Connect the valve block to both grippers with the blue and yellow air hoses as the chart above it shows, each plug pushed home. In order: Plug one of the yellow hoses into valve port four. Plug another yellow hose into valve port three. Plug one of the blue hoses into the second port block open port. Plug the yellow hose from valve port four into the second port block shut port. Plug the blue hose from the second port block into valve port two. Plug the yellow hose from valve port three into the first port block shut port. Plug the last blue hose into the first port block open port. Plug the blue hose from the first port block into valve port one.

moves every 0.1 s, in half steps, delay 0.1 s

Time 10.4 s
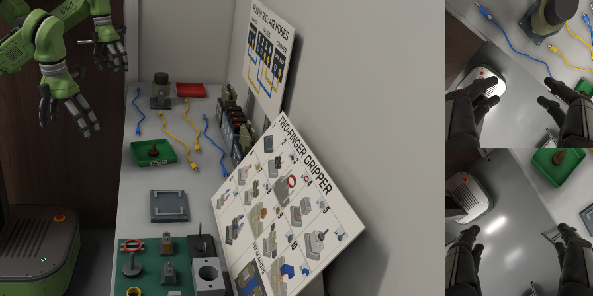C529 R413627486514599505589490456126t518426647i518574647m482574647r482426647e346599521 L416624599523597489580474446069t518547647i518462640m482463639r482537639e338604622

L518490509484440499500t500491493i500511491m500511492r500489492e504504500
Re500498500 L516490510484440499500t500492489i500510496m500510496r500490496e511510499
L516492510484438499500t500489487i500509499r500491499
L518490509482438500500t500490490i500506499m500506499
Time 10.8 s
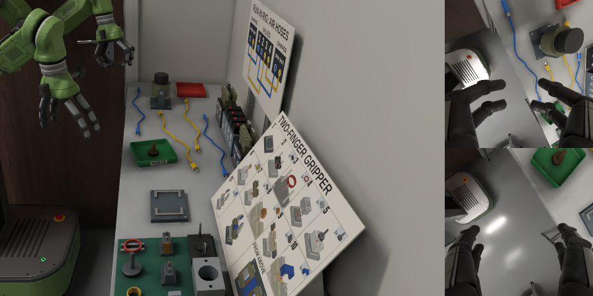C529 R413627486514599505589490456126t518426647i518574647m482574647r482426647e346599521 L420623601529595489595470488043t518535636i518475631m482475631r482524631e340606622

L518490509481440498500t500491495i500505500m500505500r500495500
L516490510481442498500t500494499i500504500m500505500
L516490510481440498500t500495500m500503500r500498500
L516490510479440499500t500494500
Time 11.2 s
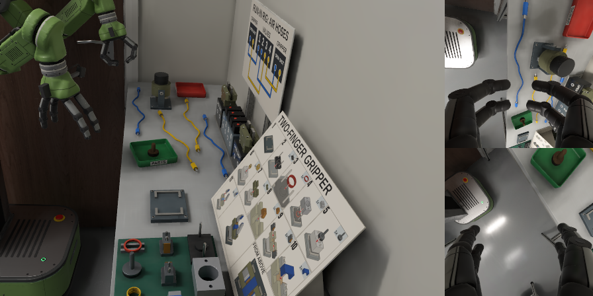C529 R413627486514599505589490456126t518426647i518574647m482574647r482426647e346599521 L425621603534593490590471533028t518525631i518481631m482481631r482520631e343609621

L516490510478442500500t500496499i500503499m500502499r500497499
L517490512477442498500t500493497i500509495m500509495r500490495
L517488512477442498500t500499500i500500499m500501500r500499500
L514488511477442498500t500499501i500497501m500498501r500503501
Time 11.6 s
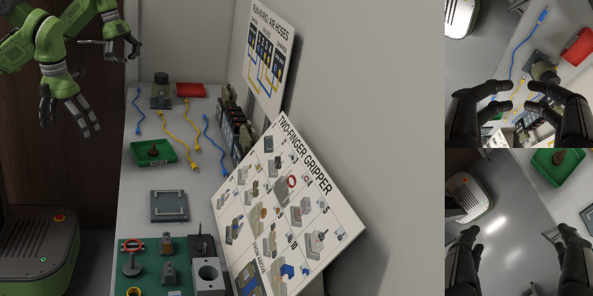C529 R413627486514599505589490456126t518426647i518574647m482574647r482426647e346599521 L429619605539591490567479571016t518518629i518486628m482486628r482514628e346611621

L514488511477442498500m500495503
L515490513477442498500
L517488512474442497500i500499501
L517488512472442498500
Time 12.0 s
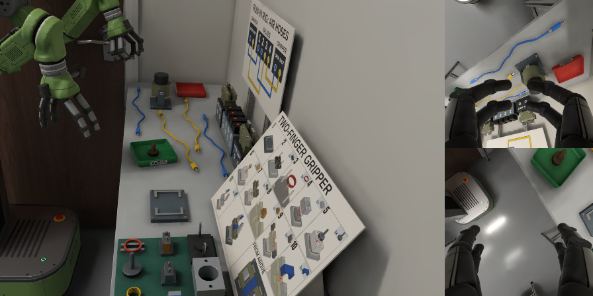C529 R413627486514599505589490456126t518426647i518574647m482574647r482426647e346599521 L433616607544589491532493595021t518519630i518481630m482481631r482519630e350614621

L514488511472444498500
L514488511472444498500
L515488513471444496500
L515488513471444496500
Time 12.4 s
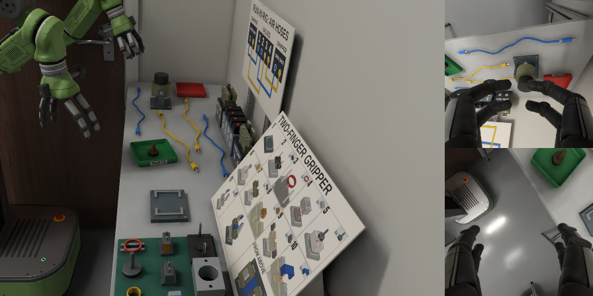C529 R413627486514599505589490456126t518426647i518574647m482574647r482426647e346599521 L436614609549587493492513599022t518519630i518481631m482481631r482519630e353615621

L513488513471446496500
L512488510474454497500
L509490509479464497500
L505494506486474498500
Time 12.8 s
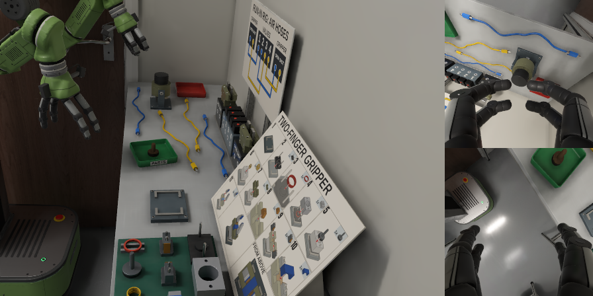C529 R413627486514599505589490456126t518426647i518574647m482574647r482426647e346599521 L439612611553585494461531587022t518519630i518481631m482481631r482519630e355616621

L503494505490484498500
L499496503495492498500
hold
hold
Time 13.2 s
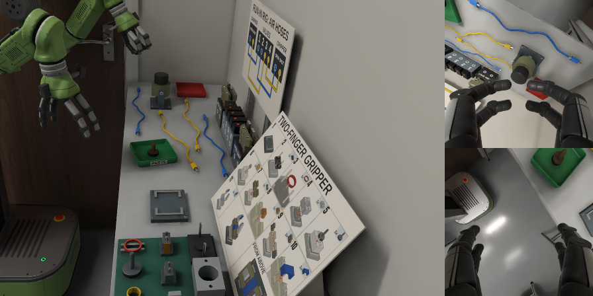C529 R413627486514599505589490456126t518426647i518574647m482574647r482426647e346599521 L440611612554584494454535582022t518519630i518481631m482481631r482519630e356617621

hold
hold
hold
L496498502
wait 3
B500498501
B502493502
B504486504
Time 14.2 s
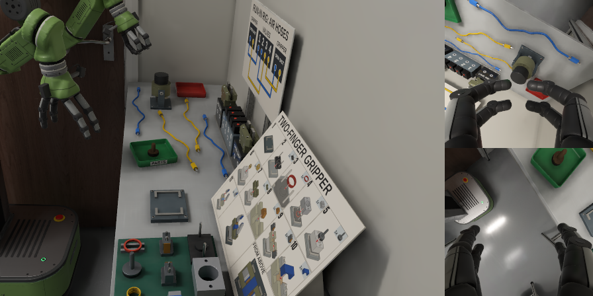C529 R413627486514599505589490456126t518426647i518574647m482574647r482426647e347599520 L440611612554584494454535582022t518519630i518481631m482481631r482519630e356617620

B507478507
B509470509
B512463511
B514457513
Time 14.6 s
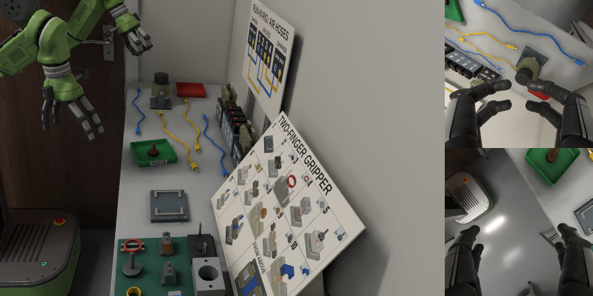C529 R419627479514599505590489458126t518426647i518574647m482574647r482426647e353599510 L443611605554584495453536581022t518519630i518481631m482481631r482519630e359617610

B515451515
B516446517
B518442518
B520439519
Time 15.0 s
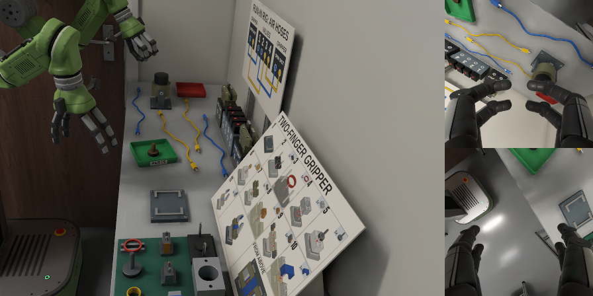C529 R432627464514599506592489462126t518426647i518574647m482574647r482426647e364599491 L450611591554584497449535578022t518519630i518481631m482481631r482519630e366617591

B520436519
B521434520
B521433520
B521434520
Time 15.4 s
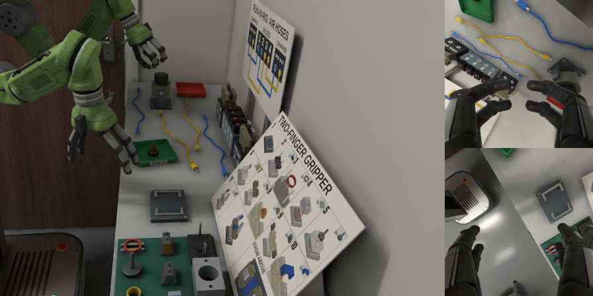C529 R449627444513599507594490467126t518426647i518574647m482574647r482426647e380599468 L460611573554584501445535575022t518519630i518481631m482481631r482519630e377617568

B520435520
R496498502 B520438520
B519441519
B517445517
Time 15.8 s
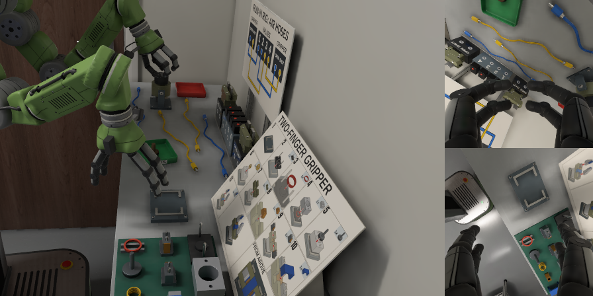C529 R467628426513599508596490473126t518426647i518574647m482574647r482426647e397599447 L471611555554584504440535572022t518519630i518481631m482481631r482519630e388617546

B515449515
B514455514
B512461512
B510468510
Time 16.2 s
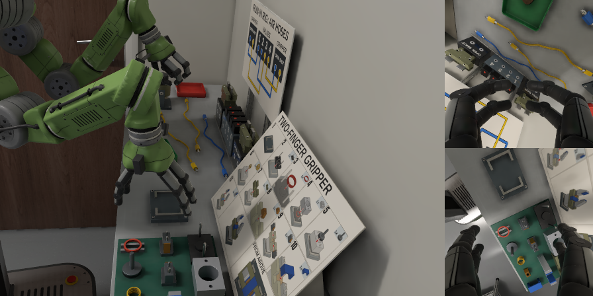C529 R482628414512599508597490477126t518426647i518574647m482574647r482426647e410599432 L480611542554584506437535569022t518519630i518481631m482481631r482519630e396617531

B508475507
B505483505
B503491503
hold
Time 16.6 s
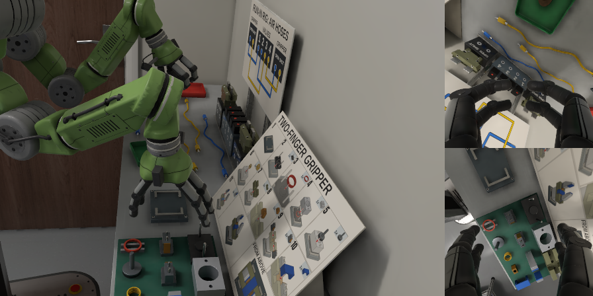C529 R489628408512599508597490479126t518426647i518574647m482574647r482426647e415599426 L485611536554584507436535568022t518519630i518481631m482481631r482519630e400617525

hold
hold
hold
hold
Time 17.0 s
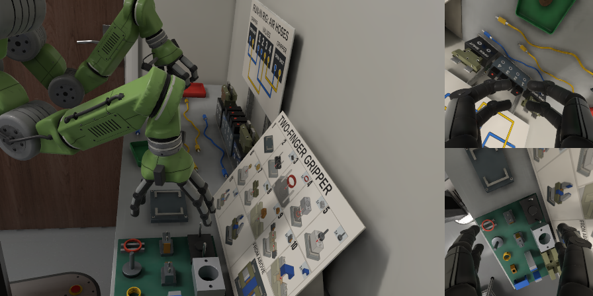C529 R489627409512599508597489479126t518426647i518574647m482574647r482426647e416599426 L484611537554584507436535568022t518519630i518481631m482481631r482519630e400617525

L487512520496490502500
L474526547493478504500
L457542575490462503500
L450552592487448502500
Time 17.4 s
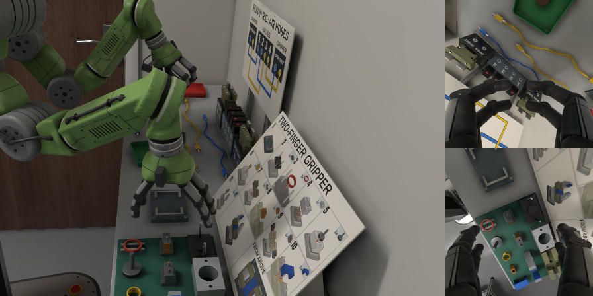C529 R489628408512599508597490479126t518426647i518574647m482574647r482426647e416599426 L481615543552585510429536560022t518519630i518481631m482481631r482519630e396619526

L447556600483440506500
L450556597479436511500
L455554589473438518500
L460554581470442526500
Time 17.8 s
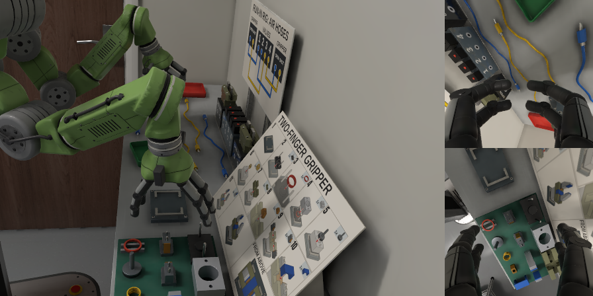C529 R489627408512599508597490479126t518426647i518574647m482574647r482426647e416599426 L471627563541590518409537520022t518519630i518481631m482481631r482519630e392620529

L465556573469446531500
L469562567471450535500
L476564555474456533500
L481562538480464528500
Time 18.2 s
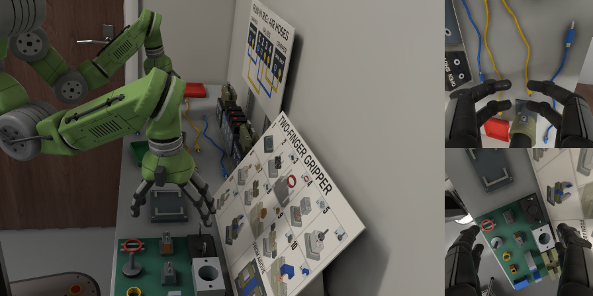C529 R489627408512599508597490479126t518426647i518574647m482574647r482426647e416599426 L463640578514599507404515478022t518519630i518481631m482481631r482519630e399616537

L487554522490474521500
L492546511496484513500
L496530504498492505500
L496518502
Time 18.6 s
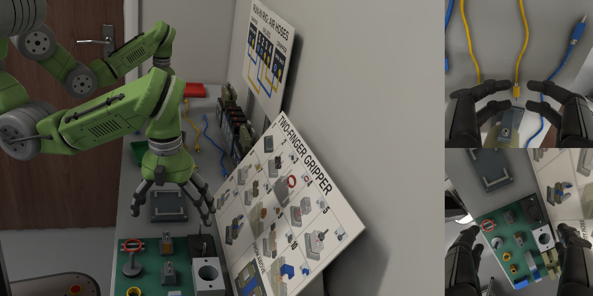C529 R489627408512599508597490479126t518426647i518574647m482574647r482426647e416599426 L461651582500600500408500461022t518519630i518481631m482481631r482519630e402616540

L498508501
L497504499
hold
hold
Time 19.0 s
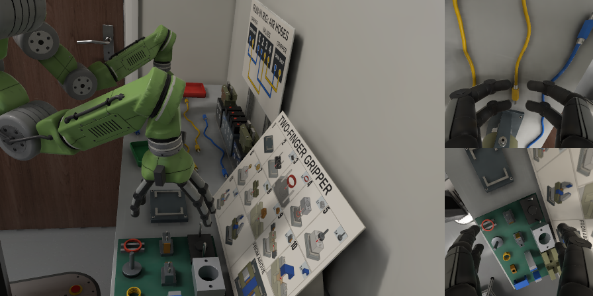C529 R489627408512599508597490479126t518426647i518574647m482574647r482426647e416599426 L461653582500600500408500460022t518519630i518481631m482481631r482519630e402617540

hold
hold
L504504503
L506512504500502500500
L508520503
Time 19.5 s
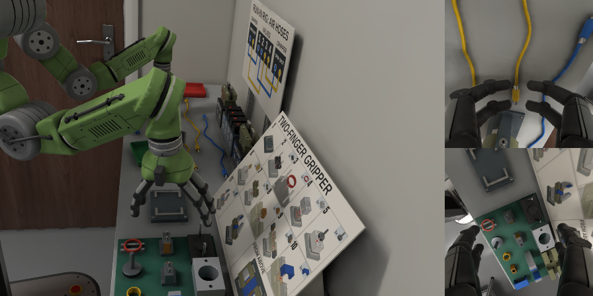C529 R489627408512599508597490479126t518426647i518574647m482574647r482426647e416599426 L461654583500600500408500461022t518519630i518481631m482481631r482519630e402617540

L505524502500502500500
L503526501
L500524500
L497518499
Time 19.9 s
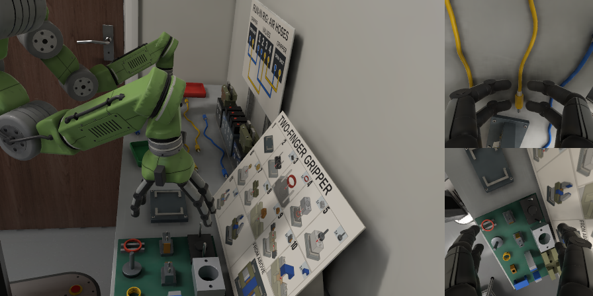C529 R489627408512599508597490479126t518426647i518574647m482574647r482426647e416599426 L463660583500600500408500462022t518519630i518481631m482481631r482519630e402618540

L496512500
L497506499
L497502499
hold
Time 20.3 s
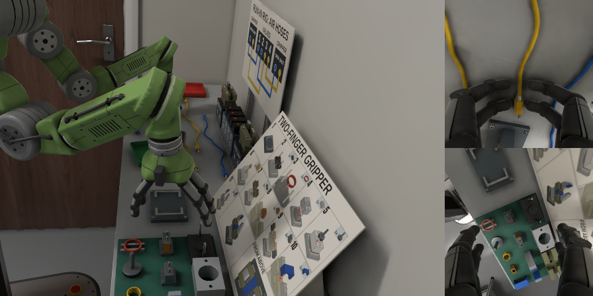C529 R489627408512599508597490479126t518426647i518574647m482574647r482426647e416599426 L462662583500600500408500462022t518519630i518481631m482481631r482519630e402618540

hold
L497500499
L497502499
hold
L500500500
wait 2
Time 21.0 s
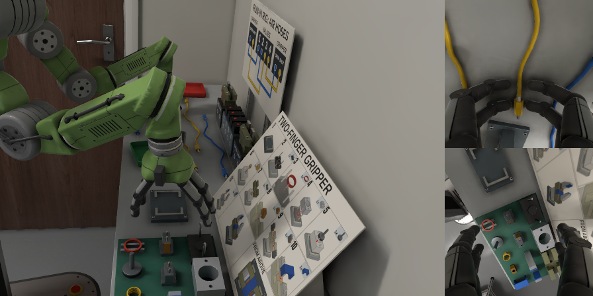C529 R489627408512599508597490479126t518426647i518574647m482574647r482426647e416599426 L462662583500600500408500462021t518519630i518481631m482481631r482519630e401618540

Lt500497500i500503500m500503500r500498500
Lt500495500i500505500m500505500r500495500
Lt500495500i500505500m500505500
Lt500496500i500505500m500505500r500495500
Li500505500m500505500r500495500
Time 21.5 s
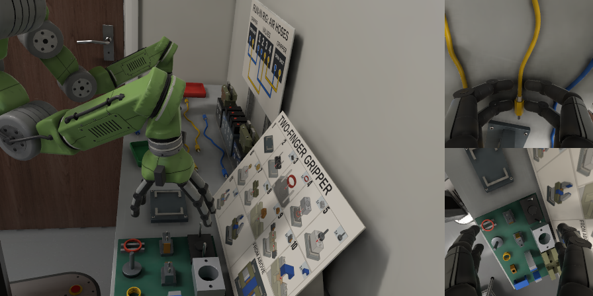C529 R489627408512599508597490479126t518426647i518574647m482574647r482426647e416599426 L462662583500600500408500462012t518514630i518486631m482485631r482515630e401618540

Lt500497500i500505500m500500499r500501500
Lt500497500i500505500m500499500r500501500
Lt500496500i500505500
Lt500496500i500505500
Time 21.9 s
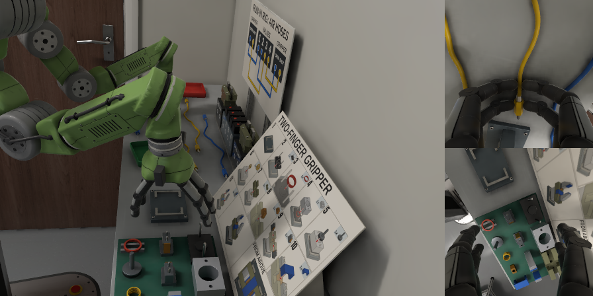C529 R489627408512599508597490479126t518426647i518574647m482574647r482426647e416599426 L462662583500600500408500462004t518511631i518491631m482486631r482515631e401618540

Lt500496500i500506500
Lt500500499i500502499m500501500r500499500
Lt500493494i500513491m500513493r500488493
Lt500485488i500523482m500523485r500477485
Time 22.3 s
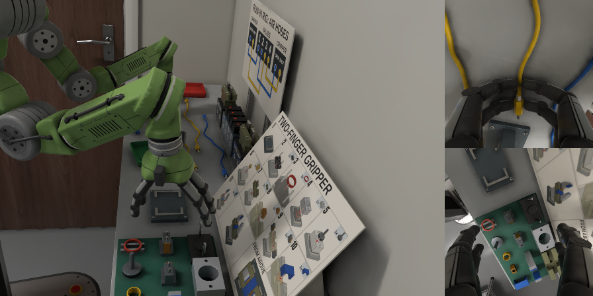C529 R489627408512599508597490479126t518426647i518574647m482574647r482426647e416599426 L462662583500600500408500462002t518510632i518492632m482486631r482515631e402618540

Lt500480484i500529475m500528478r500472478
Lt500482487i500525479m500525482r500475482
Lt500484488i500524481m500523484r500477485
Lt500483488
